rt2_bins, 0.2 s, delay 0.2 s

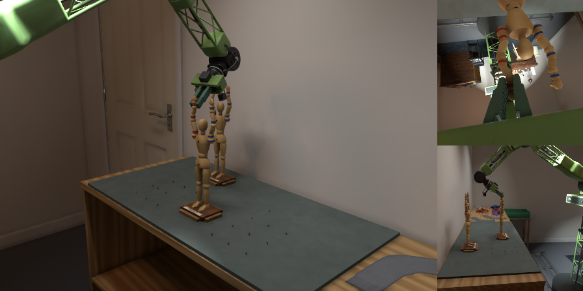R 837 42 1222, -77 -22 -60, 27 -96 1, 14. Base. Camera -25 -1043 1487, 64 72 -28, 75 -67 1

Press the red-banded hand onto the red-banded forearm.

0 128 128 127 128 128 128 255 128 128 128
